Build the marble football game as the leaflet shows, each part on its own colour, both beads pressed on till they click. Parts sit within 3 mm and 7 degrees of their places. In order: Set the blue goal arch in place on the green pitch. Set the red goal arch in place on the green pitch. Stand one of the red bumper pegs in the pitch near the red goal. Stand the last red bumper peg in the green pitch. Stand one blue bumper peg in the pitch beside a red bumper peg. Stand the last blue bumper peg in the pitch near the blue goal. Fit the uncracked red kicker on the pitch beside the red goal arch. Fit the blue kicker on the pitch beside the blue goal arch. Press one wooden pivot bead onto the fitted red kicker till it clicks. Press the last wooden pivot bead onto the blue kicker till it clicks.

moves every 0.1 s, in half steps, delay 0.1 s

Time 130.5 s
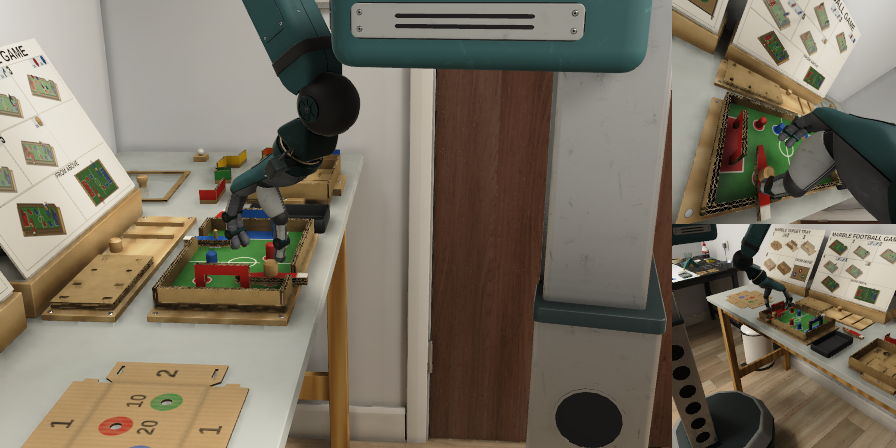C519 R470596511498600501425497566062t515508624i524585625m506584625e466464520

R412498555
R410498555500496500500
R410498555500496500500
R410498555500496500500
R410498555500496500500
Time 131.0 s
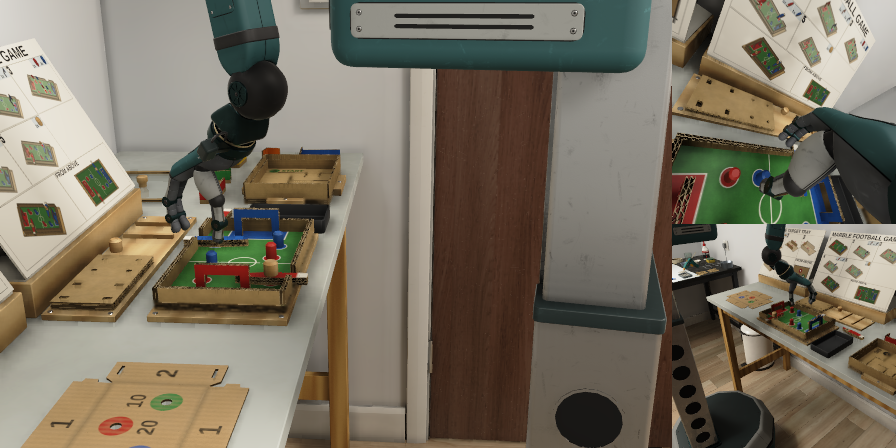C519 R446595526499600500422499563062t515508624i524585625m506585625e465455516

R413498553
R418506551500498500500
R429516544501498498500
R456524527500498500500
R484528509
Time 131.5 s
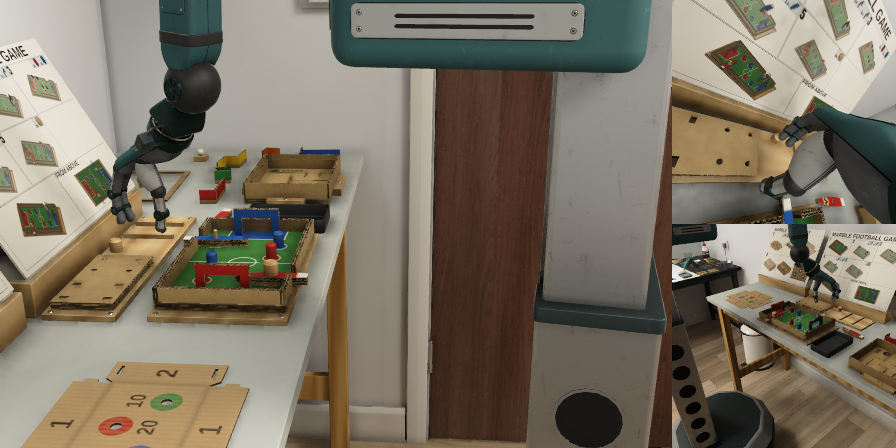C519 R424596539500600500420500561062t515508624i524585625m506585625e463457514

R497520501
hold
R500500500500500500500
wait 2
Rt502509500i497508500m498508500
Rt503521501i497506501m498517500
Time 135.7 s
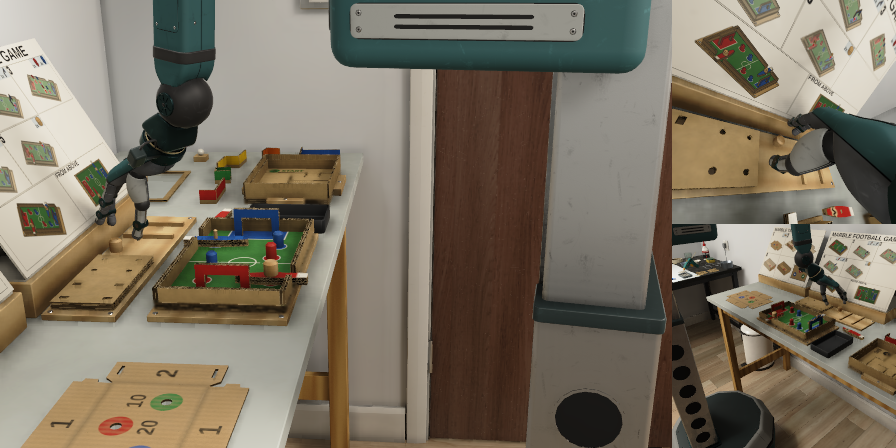C519 R422601541499600501421499561063t518540624i523620618m504616624e462462515

R502510501i501498501
R502512501
R499512502
R499512502
R500512500
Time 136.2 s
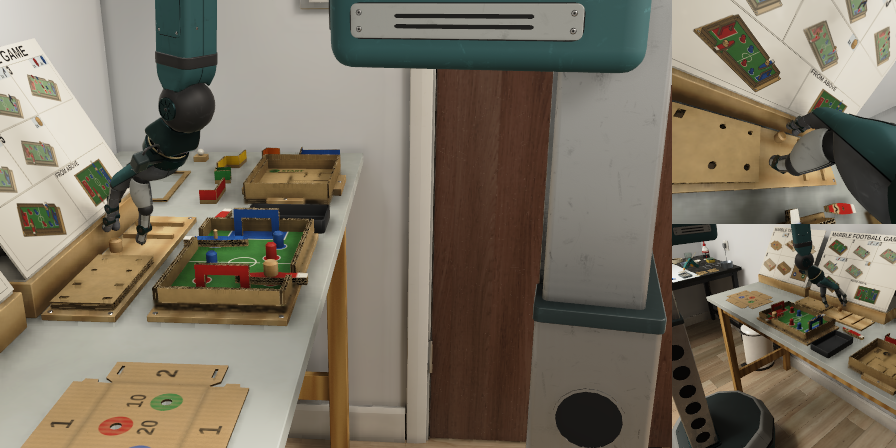C519 R423603542500600500421500561060t518540624i522614620m504616624e462464516

hold
hold
R500500500
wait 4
R500502500
R497504501
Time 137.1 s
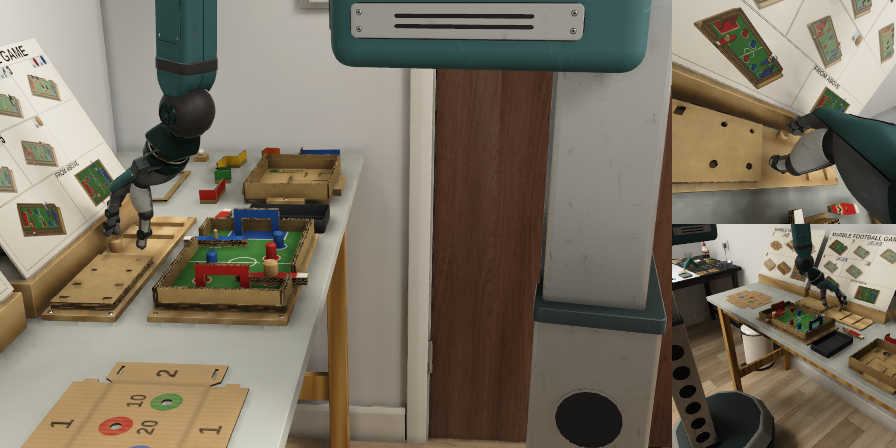C519 R423605542500600500421500561060t518540624i522614620m504616624e462466516

R497508503
R495508502
R497508501
R500508500
R500510500
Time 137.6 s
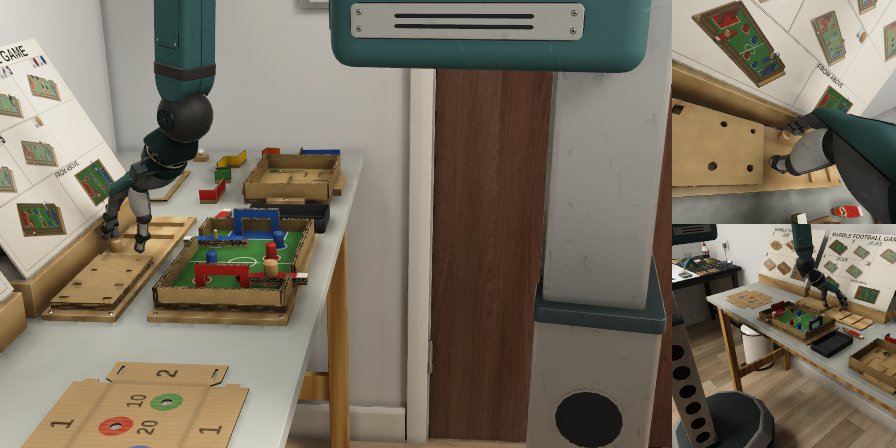C519 R422607542500600500421500561060t518540624i522615620m504616624e462468516

R500510500
R500506500
hold
hold
Rt497488500i502480505m502478502
hold
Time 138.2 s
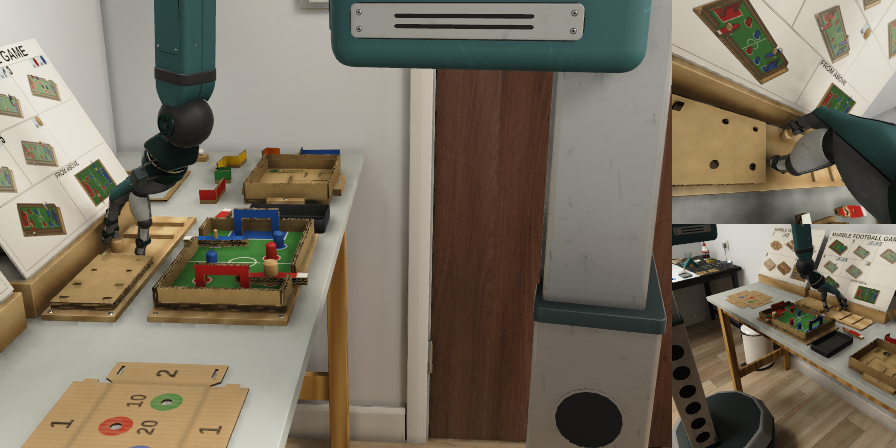C519 R422608542500600500421500561060t518540624i522615620m504616624e462470516

hold
Ri500486501m501489500
Ri500487500m500489500
Ri500488500m500488500
Ri500490500m500488500
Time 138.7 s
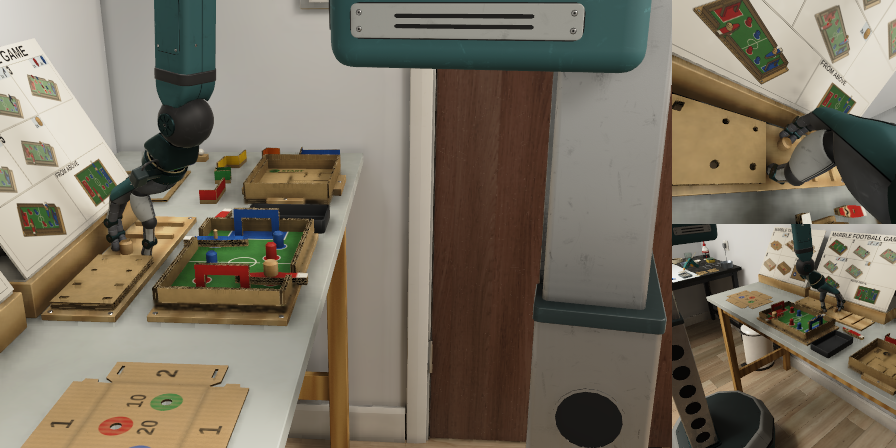C519 R422608542500600500421500561045t515529624i524588626m507590626e462470516

Ri500488500m500488500
Ri500488500m500487500
Ri500487500m500487500
Rt500503499i500498499m500498499
Rt501513497i499495499m500496498
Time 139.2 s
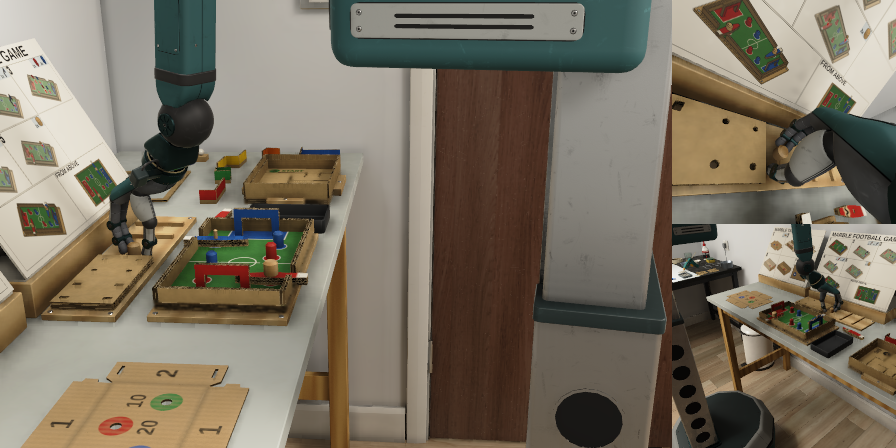C519 R422608542500600500421500561027t515529624i524570626m506571626e462470516

Rt500502499i500497499m500497499
Rt501507498i499492499m500492499
Rt501510496i499491498m500491498
Rt500495502i500502501m500502501
Rt500498501i500503501m500502501
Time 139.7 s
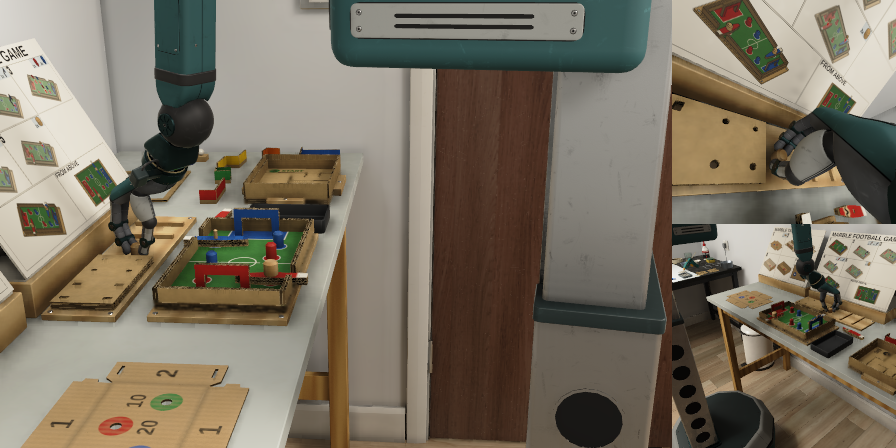C519 R422608542500600500421500561013t516536622i523563624m506564624e462470516

Rt500501500i500501500m500501500
R500498500t500501500i500498500m500498500
R497498501t499495501i501500500m500499500
R497498501t499493501
R497498501
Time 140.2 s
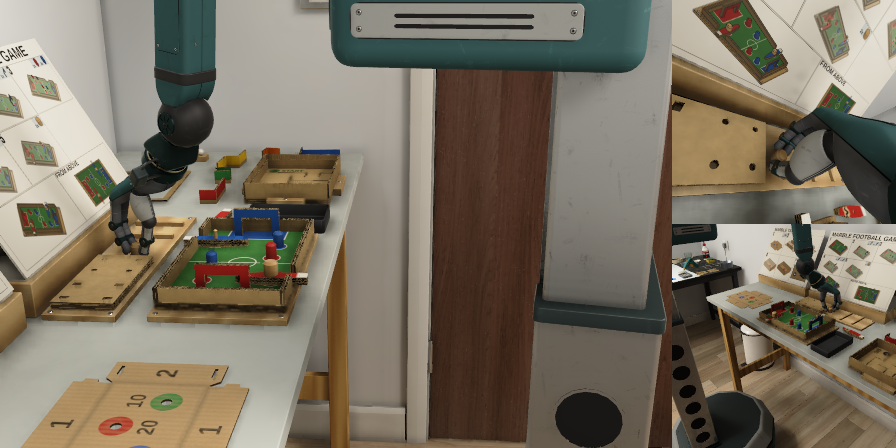C519 R422608542500600500421500561016t516533624i523564625m506565625e462469516

R497498503
hold
R497500503
hold
Rt500501500
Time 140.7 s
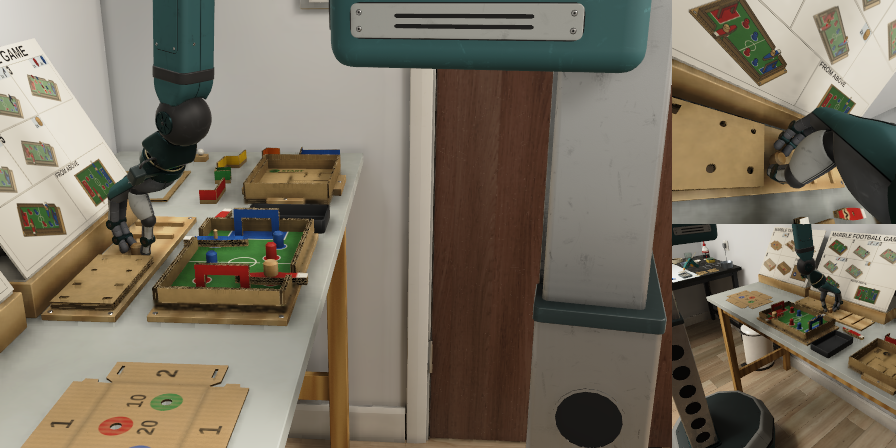C519 R421608543500600500421500561022t515528624i524565625m506565625e462469516

hold
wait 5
Rt500505500i500496500m500496500
hold
Ri500496500m500495500
Rt500499500i500496500m500500501
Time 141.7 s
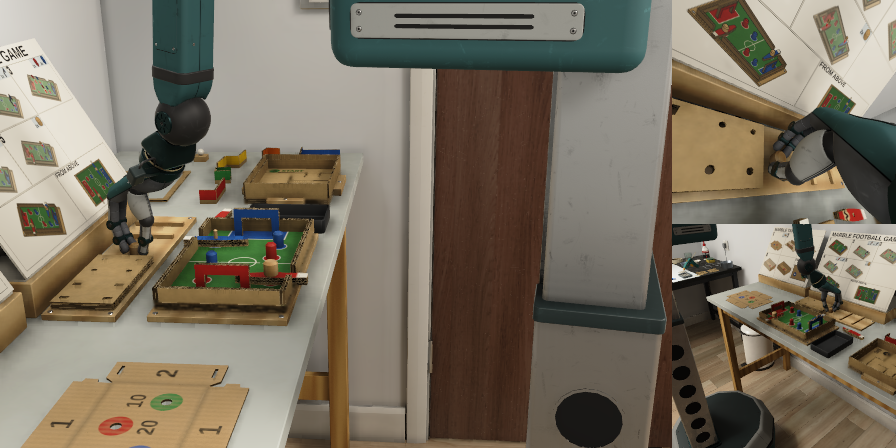C519 R421608543500600500421500561015t515532624i524562625m506562625e462469516

Ri500496500
Ri500495500m500501500
Ri499495500
Rt501504500i499499500m500497499
Rt501508498i499499499m500494498
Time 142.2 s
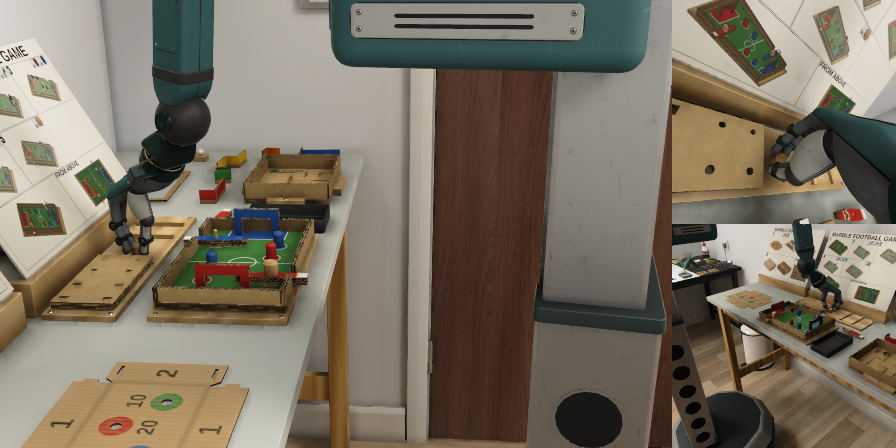C519 R421608543500600500421500561014t515530624i524556625m507563626e462469516

hold
Rt500507498i500498499
Rm499495498
Rt500507498m499494498
Rt500509498i499497499
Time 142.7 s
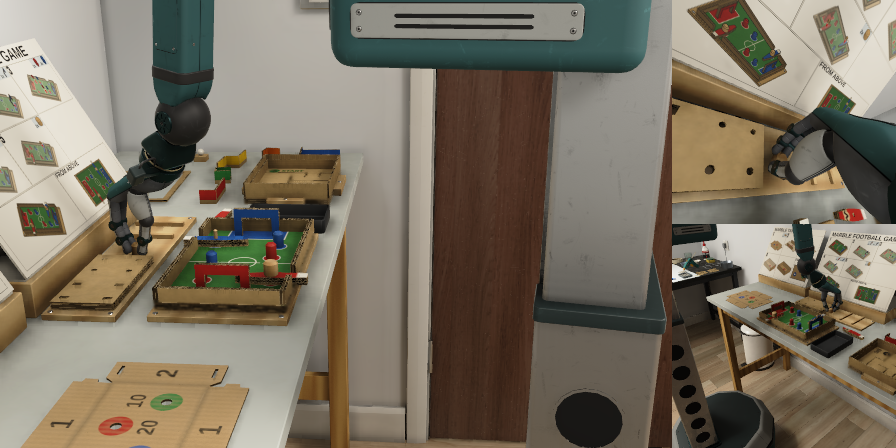C519 R421608543500600500421500561011t516533624i524556625m506561625e462469516

Rt500510497m500493497
hold
hold
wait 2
Rt499509497
R499492502
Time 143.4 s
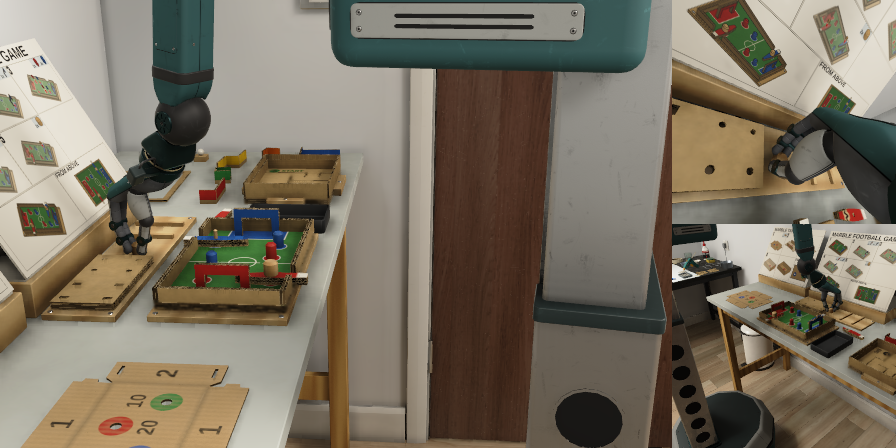C519 R421608543500600500421500561010t516533624i523555625m506561625e462469516

R499478502
R504462499
R513444500500502500500
R533442503500506500500
R564462506499510502500t499511497i500497499m500492497
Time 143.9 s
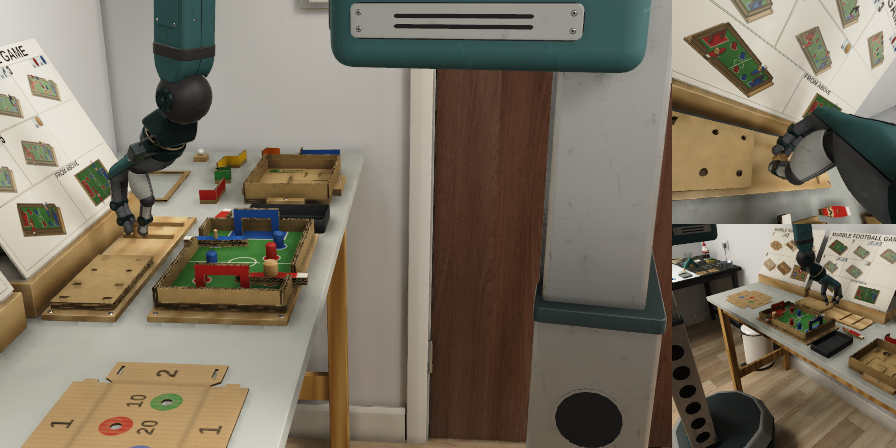C519 R423598543500600500421499562010t515533624i523555625m506561625e463462516

R585484505501514503500t499513497m500491497
R593496508502516501500t499513496i499496499
R588500509502516501500
R580504508502514501500m499490496
R562510505500510500500
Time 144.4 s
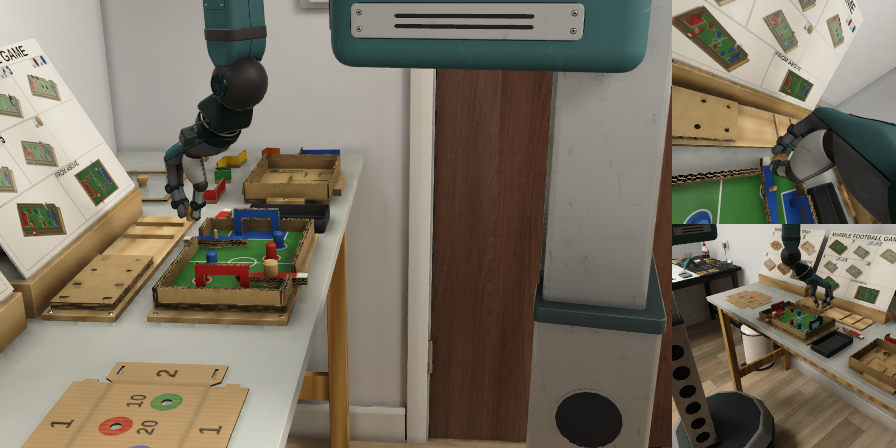C519 R445595545498600502430497572009t515534624i523555625m507562626e471455522

R533518503500506500500
R511518504
hold
hold
hold
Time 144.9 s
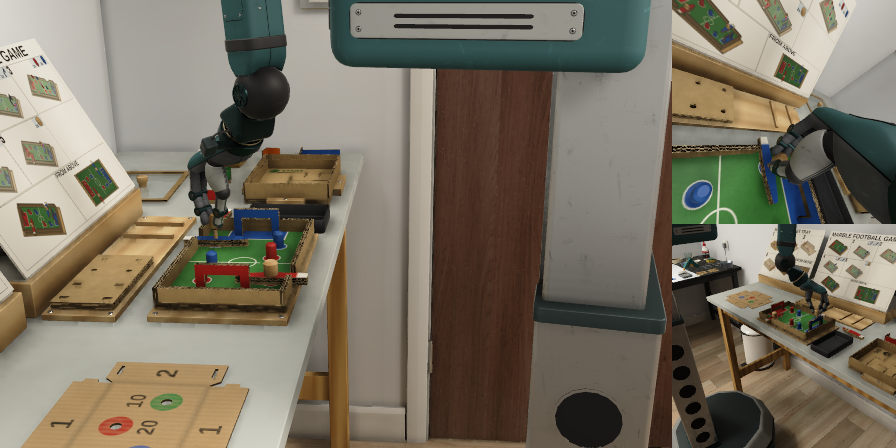C519 R451598545498600502433497574009t515534624i523555625m507561626e474458526

hold
hold
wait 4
R501504498
R499508497
R499510497
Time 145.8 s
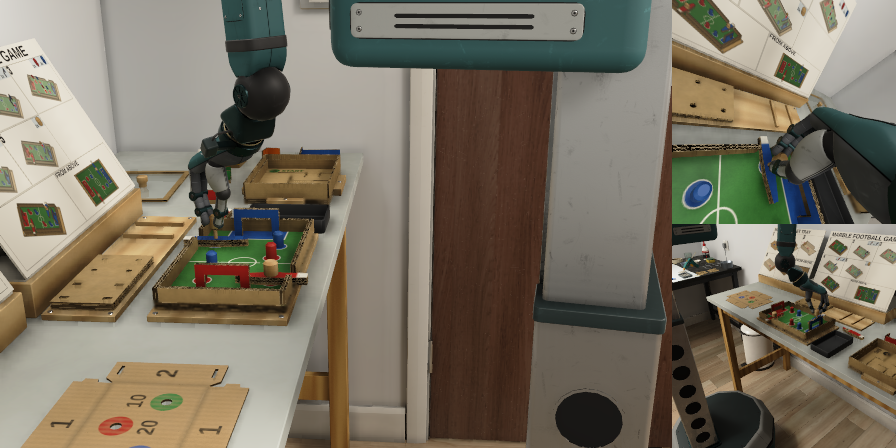C519 R451598545498600502433497574009t515534624i523555625m507561626e474458526

R499508497
R501506498
Rt500512496i500498499m499489495
hold
hold
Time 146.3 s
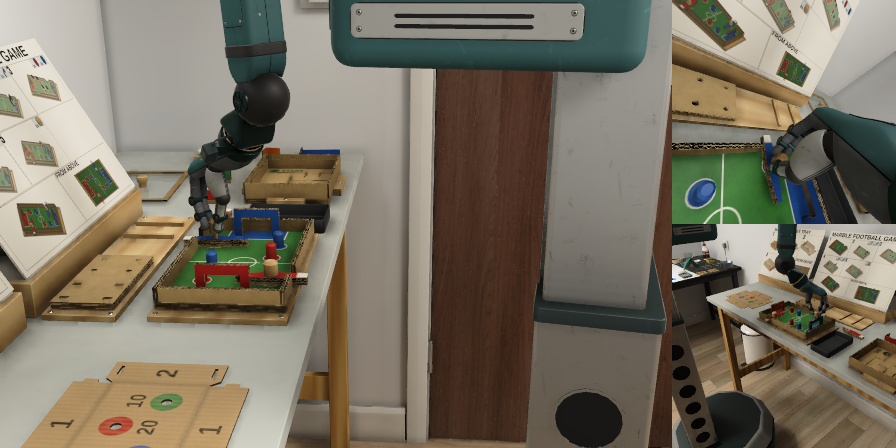C519 R451600545498600502433497574009t515534624i523554625m506561626e473460526

R500506500t501519493i499495498m499486493
R500514500t502524490i498493497m499484492
R500516500t501525490i498492497m500483492
R499514502i499494498
R500512500t500523491
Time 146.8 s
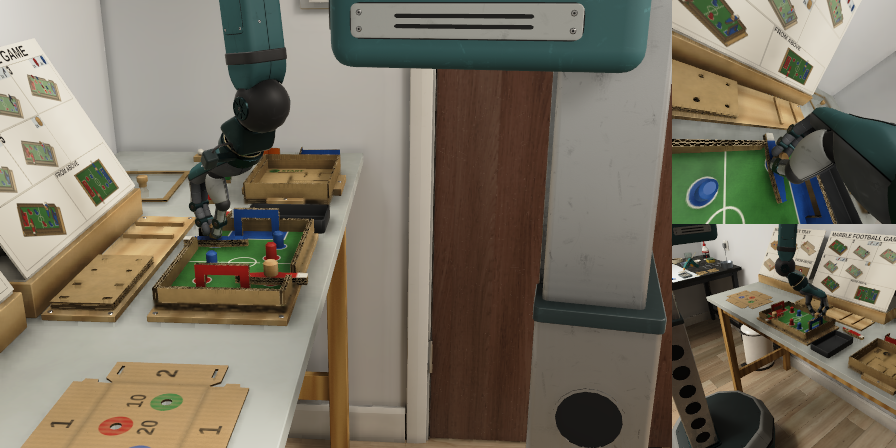C519 R451602545498600502433497574006t516536623i523552624m506561626e473462526

R500512500
hold
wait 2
R500504500i499497499m497482491
R500500500
R500496500
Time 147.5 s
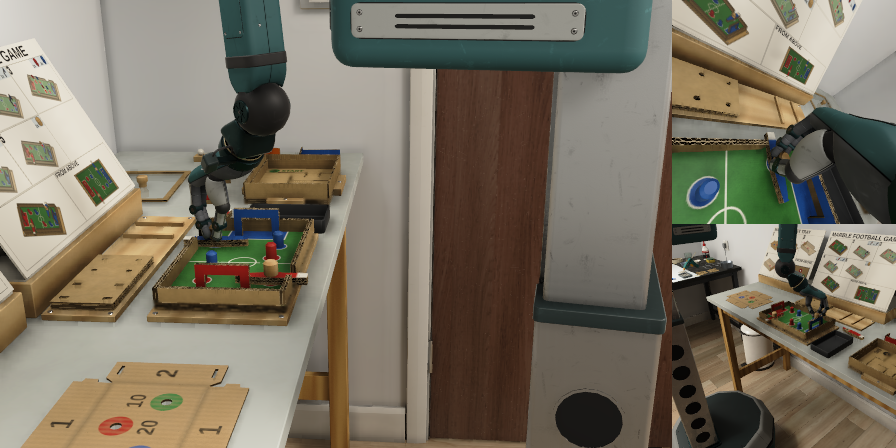C519 R451603545498600502433497574006t516535624i523551623m508561626e473463527

R500494500
hold
hold
hold
R500500500
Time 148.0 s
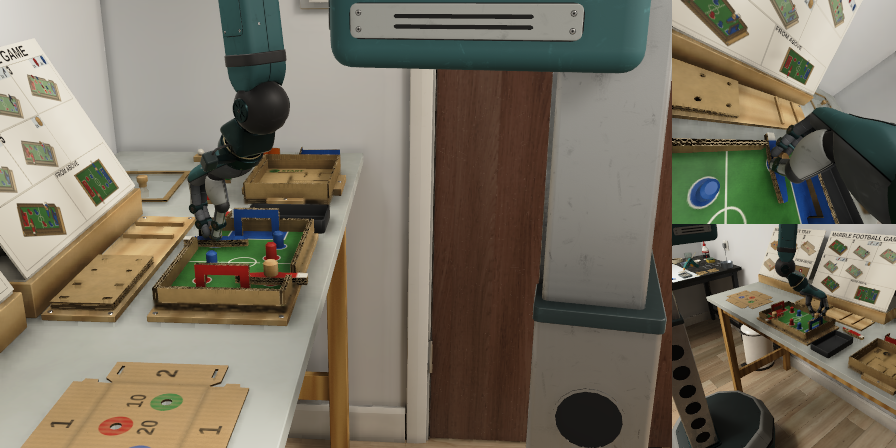C519 R450603545498600502433497574005t516536624i523551624m506561626e472463526

Rt499523490
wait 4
Rt498523490i499498499
hold
Rt498516494i500499499m499486494
Rt500505499i500499500m500496499
Rt500499500i500501500m500501500
R500500500t500497500i500503500m501503500
Rt500495499i501507500m500505499
Rt499490500i501514501m500509499
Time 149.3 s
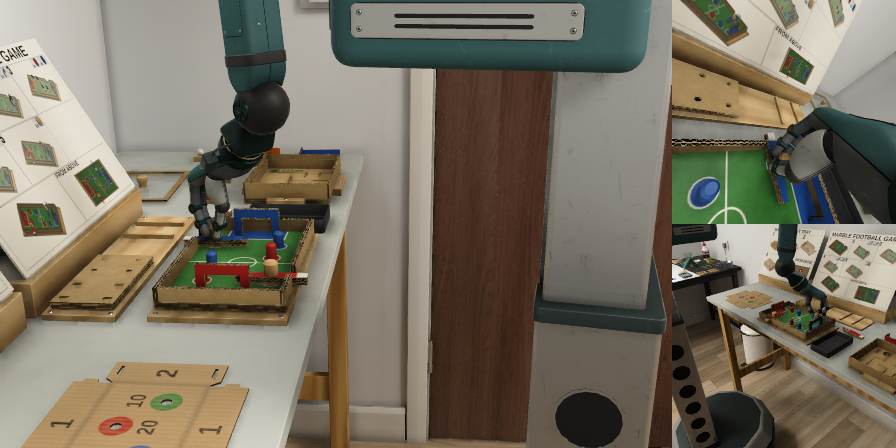C519 R450603545498600502433497574010t516533624i523553624m506564626e472463526

Ri500515501m500506499
Rt499495501i500510501m500502500
hold
hold
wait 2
R500484500t500493500i500507501m500507500
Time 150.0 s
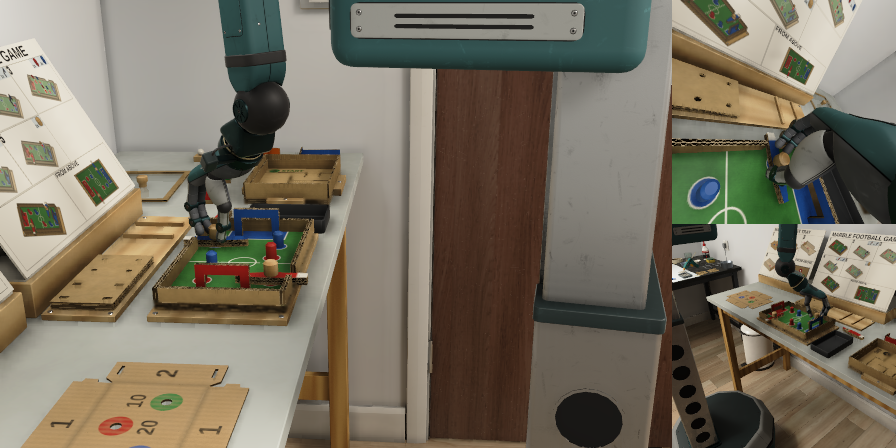C519 R450603545498600502433497574029t515525625i524568625m506569625e472463526

R502468501t500481500i500519501m500519500
R504450499t500480500i500520500m500519500
R507436498
R515426493499500497500
R524422485497502497500
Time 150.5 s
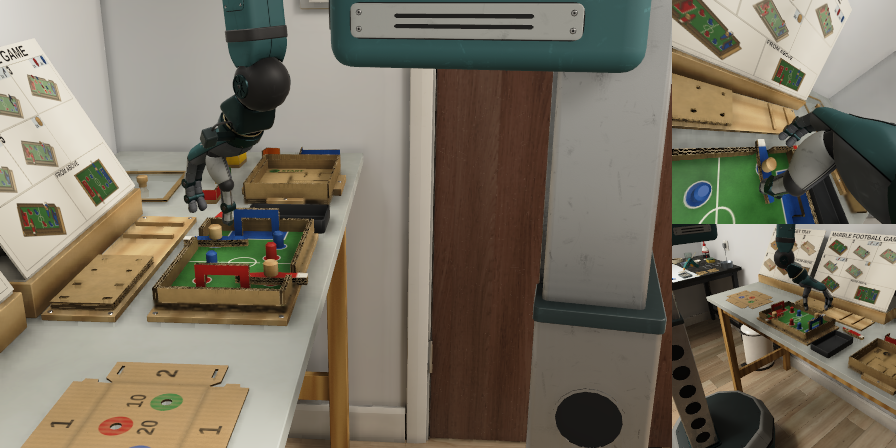C519 R451593545498600502433497574067t515506625i524588626m506588625e474453525

R532422482
R534428483498504499500
R526442486498504499500
R519460490
R510480495499500497500
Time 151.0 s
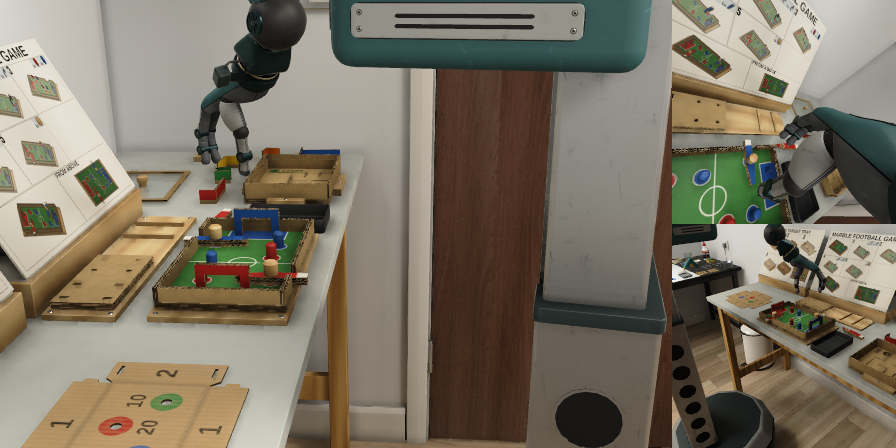C519 R459573540499600501435499576070t515504625i524590625m506589625e482433519

hold
hold
hold
hold
hold
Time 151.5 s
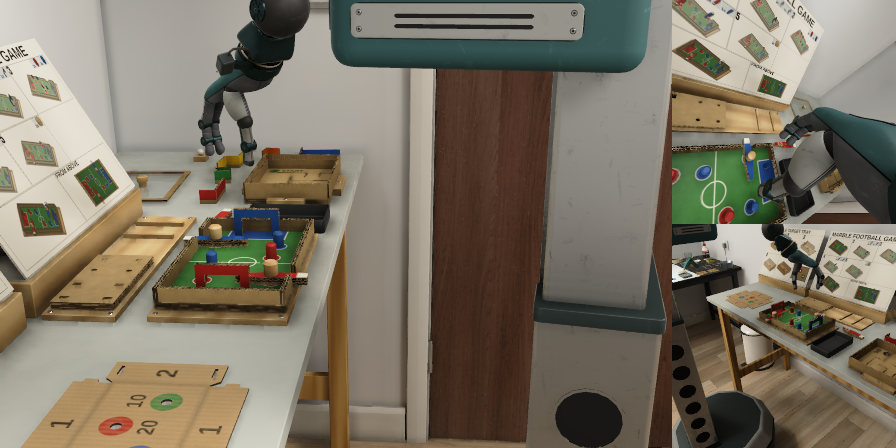C519 R460571540500600500435500576070t515504625i524590625m506589625e483430518

hold
hold
hold
hold
hold
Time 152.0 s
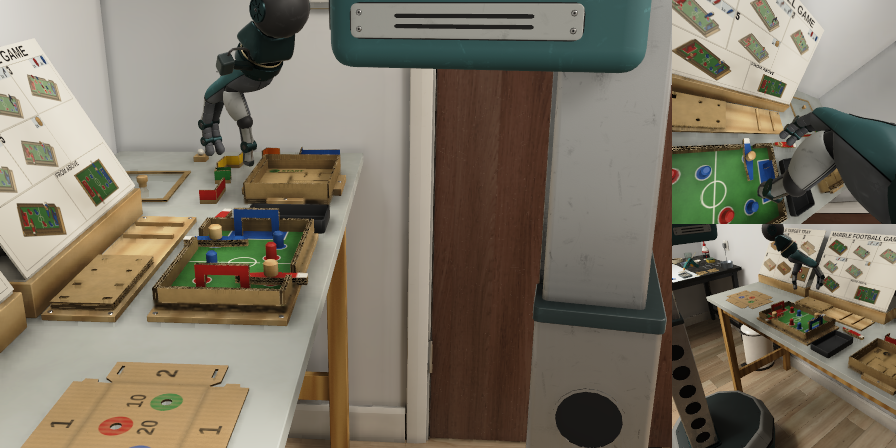C519 R460571540500600500435500576070t515504625i524590625m506589625e483430518

done
